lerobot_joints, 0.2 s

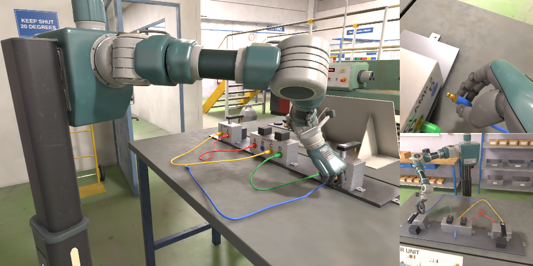R joints 83 70 -112 90 -126 66 -23, 531 -487 55, 46 9 -88, -33 -91 -26, 8, tips 15 35 124, 24 58 125, 5 58 125, -10 42 56, -22 41 51. Torso joints 807. Base. Camera -296 -661 415, 73 63 -26, 65 -76 -2
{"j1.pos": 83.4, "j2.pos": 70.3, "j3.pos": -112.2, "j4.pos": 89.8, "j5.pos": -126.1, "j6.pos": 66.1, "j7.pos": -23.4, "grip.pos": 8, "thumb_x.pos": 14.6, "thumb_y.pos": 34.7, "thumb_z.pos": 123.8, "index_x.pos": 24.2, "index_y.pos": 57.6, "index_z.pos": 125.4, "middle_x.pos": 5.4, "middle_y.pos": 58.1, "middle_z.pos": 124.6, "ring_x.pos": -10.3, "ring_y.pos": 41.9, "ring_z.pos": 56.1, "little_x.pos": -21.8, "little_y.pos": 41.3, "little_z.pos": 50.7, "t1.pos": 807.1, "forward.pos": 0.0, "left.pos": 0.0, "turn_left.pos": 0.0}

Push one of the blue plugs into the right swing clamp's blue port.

{"j1.pos": 82.9, "j2.pos": 70.0, "j3.pos": -112.1, "j4.pos": 88.5, "j5.pos": -125.7, "j6.pos": 64.9, "j7.pos": -23.8, "grip.pos": 0, "thumb_x.pos": 17.7, "thumb_y.pos": 59.4, "thumb_z.pos": 114.0, "index_x.pos": 21.3, "index_y.pos": 44.1, "index_z.pos": 120.2, "middle_x.pos": 5.1, "middle_y.pos": 47.6, "middle_z.pos": 119.1, "ring_x.pos": -10.6, "ring_y.pos": 42.1, "ring_z.pos": 55.9, "little_x.pos": -21.4, "little_y.pos": 41.3, "little_z.pos": 50.7, "t1.pos": 807.2, "forward.pos": -0.1, "left.pos": 0.0, "turn_left.pos": 0.0}
